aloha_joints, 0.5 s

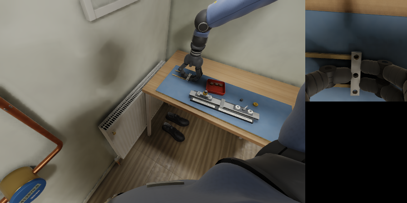R joints -50 136 24 109 -48 15 -78, 720 -426 16, 0 0 -100, -73 -69 0, 10, tips 0 -17 158, 15 14 160, -15 15 160. Torso joints 536. Base. Camera 142 -15 606, 60 -17 -78, -26 -96 1
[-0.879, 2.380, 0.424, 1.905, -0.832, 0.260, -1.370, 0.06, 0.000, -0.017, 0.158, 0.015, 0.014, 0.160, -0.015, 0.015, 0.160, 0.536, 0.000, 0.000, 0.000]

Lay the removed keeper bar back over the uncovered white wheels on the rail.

[-0.832, 2.372, 0.425, 1.919, -0.864, 0.286, -1.364, 0.00, 0.000, -0.010, 0.154, 0.015, 0.008, 0.157, -0.015, 0.009, 0.157, 0.536, 0.000, 0.000, 0.000]
